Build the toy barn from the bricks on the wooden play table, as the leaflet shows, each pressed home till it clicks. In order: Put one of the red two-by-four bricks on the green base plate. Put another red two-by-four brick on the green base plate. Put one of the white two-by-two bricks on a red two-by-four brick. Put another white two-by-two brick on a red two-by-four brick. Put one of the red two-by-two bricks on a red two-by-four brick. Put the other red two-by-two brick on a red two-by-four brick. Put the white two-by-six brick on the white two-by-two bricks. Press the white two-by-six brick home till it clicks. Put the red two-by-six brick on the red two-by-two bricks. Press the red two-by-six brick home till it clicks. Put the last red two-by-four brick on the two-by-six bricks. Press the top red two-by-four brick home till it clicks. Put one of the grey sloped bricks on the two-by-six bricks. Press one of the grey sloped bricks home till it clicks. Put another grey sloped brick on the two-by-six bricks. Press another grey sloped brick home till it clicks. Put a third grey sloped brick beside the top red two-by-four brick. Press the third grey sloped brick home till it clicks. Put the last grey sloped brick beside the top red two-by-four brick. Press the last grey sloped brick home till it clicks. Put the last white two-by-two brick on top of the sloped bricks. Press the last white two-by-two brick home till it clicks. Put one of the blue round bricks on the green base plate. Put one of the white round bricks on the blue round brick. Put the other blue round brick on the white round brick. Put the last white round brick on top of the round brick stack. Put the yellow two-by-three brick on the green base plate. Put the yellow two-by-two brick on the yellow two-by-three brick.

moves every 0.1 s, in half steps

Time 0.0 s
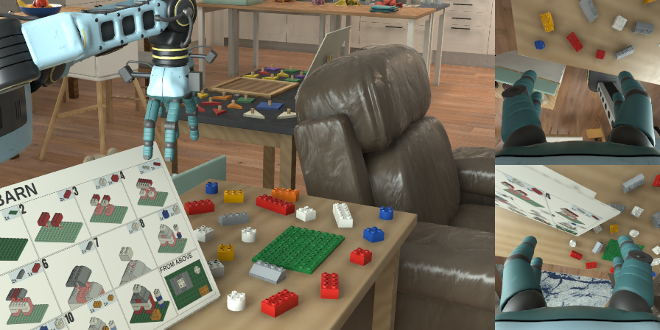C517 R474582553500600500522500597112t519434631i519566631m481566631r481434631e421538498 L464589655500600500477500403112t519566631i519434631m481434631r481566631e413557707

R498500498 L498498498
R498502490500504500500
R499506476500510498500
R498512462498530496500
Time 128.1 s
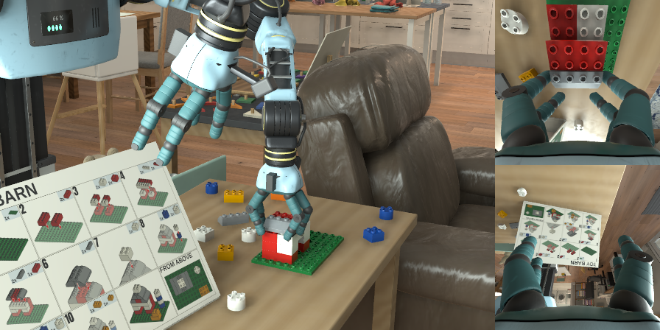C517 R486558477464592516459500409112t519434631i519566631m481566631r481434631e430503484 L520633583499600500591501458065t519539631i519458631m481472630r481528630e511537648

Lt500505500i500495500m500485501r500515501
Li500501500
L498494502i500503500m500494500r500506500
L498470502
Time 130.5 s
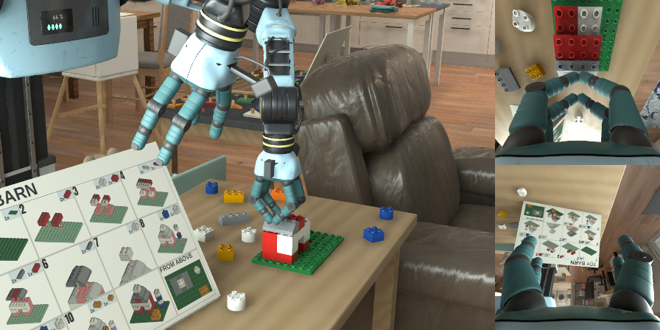C517 R486558477464592516459500409112t519434631i519566631m481566631r481434631e430502484 L519627582500600500591500458000t519509628i519495626m481493627r481507627e511534649

L498520500
L498520502t500505502
L498526502t500506502i500493502
L498526502t500507502i500491503
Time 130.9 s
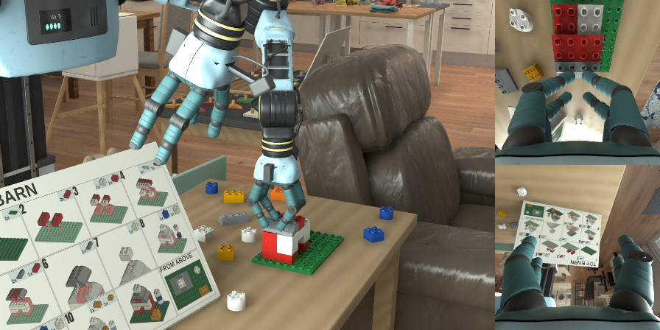C517 R485557477465592516459501409112t519434631i519566631m481566631r481434631e430502484 L519628582501600501591499458008t519513630i519489628m481483631r481517631e511535648

Lt499507502i500490503
Lt499509503i500489504
Lt499510503i500488504
Lt499511504i500487505
Lt499512504i500486505
L498514502t499516504i500482505m500497500r500503500
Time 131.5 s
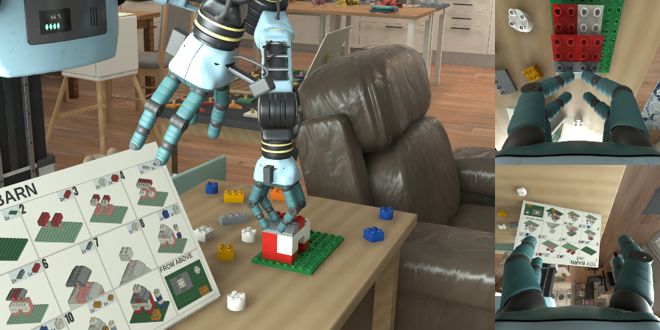C517 R485558477465592516459501409112t519434631i519566631m481566631r481434631e430503484 L519629582502600502591499459009t519513629i519488629m481483631r481517631e511535647

L498506502496502504500t499517504i500480505
L500498502t499518504i500479505
L500498502t500515504i500480504
L500492502
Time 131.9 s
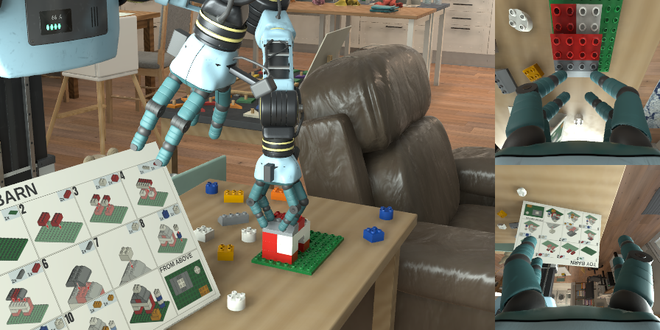C517 R486558477464592517459501409112t519434631i519566631m481566631r481434631e430503484 L519628582501600501591500458032t518526632i519478632m481481631r481520631e511535648

L496480502t500496499i500503500m500504499r500496499
L482464495t500494498i500505499
L453452482t500497498i500504498m500497500r500503500
L421460467t500505499i500495499m500488501r500512501
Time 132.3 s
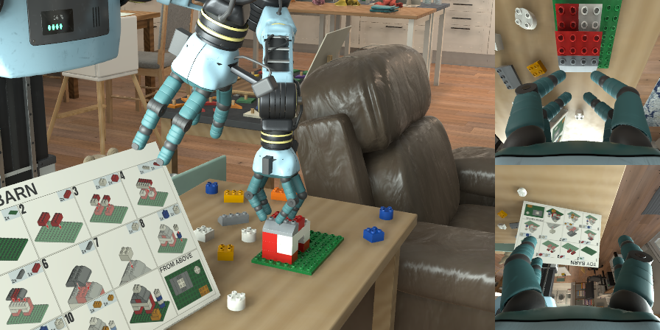C517 R486558477464592516459500409112t519434631i519566631m481566631r481434631e430502484 L517623581500600500591500458034t518526632i519476632m481483630r481518630e511533649

L398482456t500507499i500491499m500484501r500515501
L398500454r500512500e504512448
L417510463
L445508476
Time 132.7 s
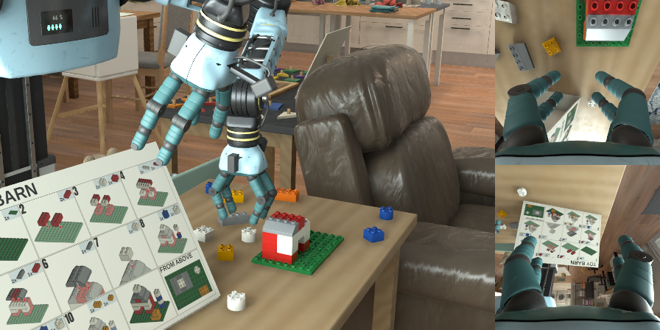C517 R486558477464592517459500409112t519434631i519566631m481566631r481434631e430502484 L502622574500600500591500458049t518533631i519468631m481468631r481532631e512534643

L470504489m500499500
L486502497
hold
hold
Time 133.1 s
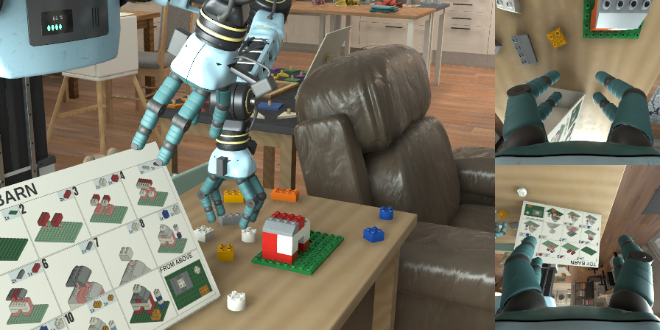C517 R486558477464592516459500409112t519434631i519566631m481566631r481434631e430502484 L498622572500600500591500458050t518533631i519467631m481467631r481533631e512535641

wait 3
L500500502
hold
hold
L498500502
hold
hold
B497501500
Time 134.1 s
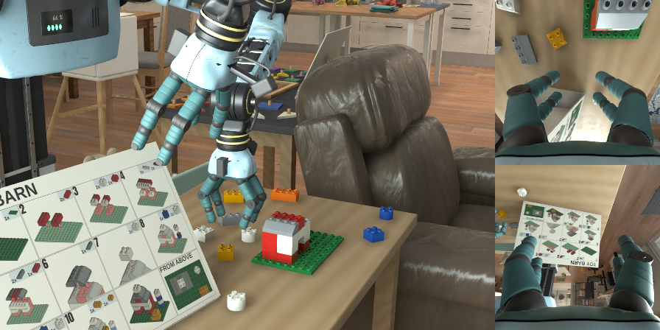C517 R486558477464592517459500409112t519434631i519566631m481566631r481434631e430502484 L498623572500600500591500458050t518533631i519467631m481467631r481533631e512535641

B486504500
B470509500
B457513500
B452515499
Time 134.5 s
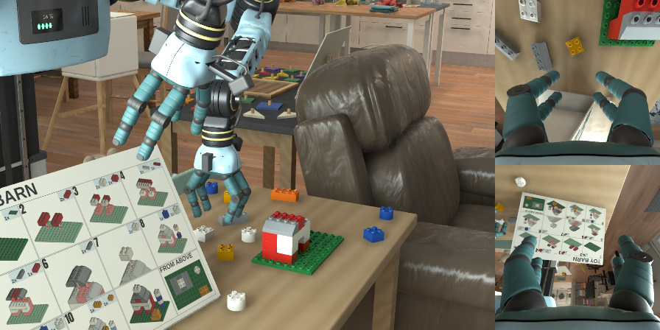C517 R479558484464592517459501409112t519434631i519566631m481566631r481434631e421502491 L491623580500600500591500458050t518533631i519467631m481467631r481533631e504535649

B454514499
B463511500
B479506500
hold
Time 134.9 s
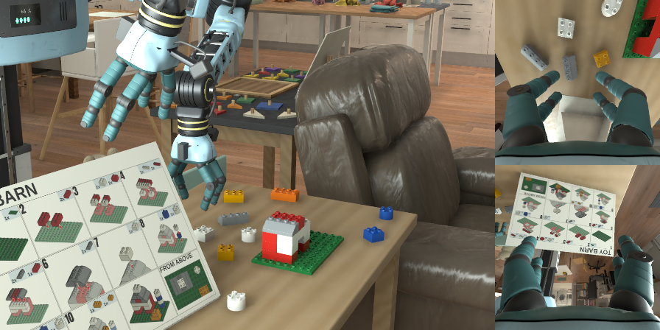C517 R466557498465592516459500409112t519434631i519566631m481566631r481434631e412503504 L478622594500600499591500458050t518533631i519467631m481467631r481533631e493535660

hold
hold
hold
hold
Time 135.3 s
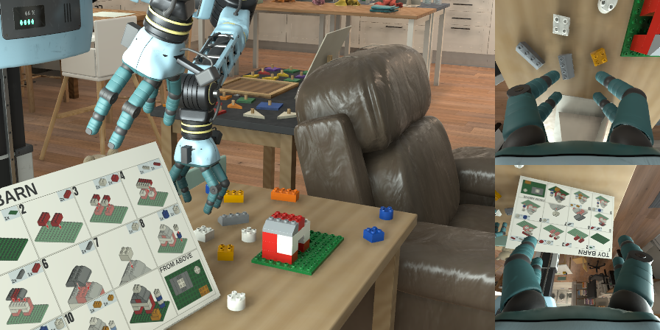C517 R467558496464592517459500409112t519434631i519566631m481566631r481434631e411502504 L480623592500600500591500458050t518533631i519467631m481467631r481533631e494535660

hold
hold
hold
hold
